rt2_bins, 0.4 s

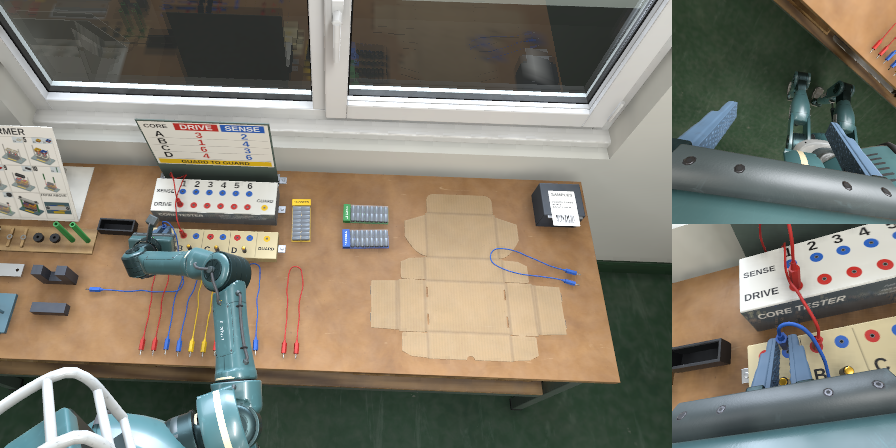R 660 -142 834, 69 -27 -67, -37 -93 0, 13. L 225 271 1116, 0 0 -100, 0 -100 0, 110. Base. Camera -117 -360 2196, 42 -16 -89, -34 -94 1

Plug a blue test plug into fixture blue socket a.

0 128 128 116 128 128 128 255 128 128 128 128 128 128 0 128 128 128
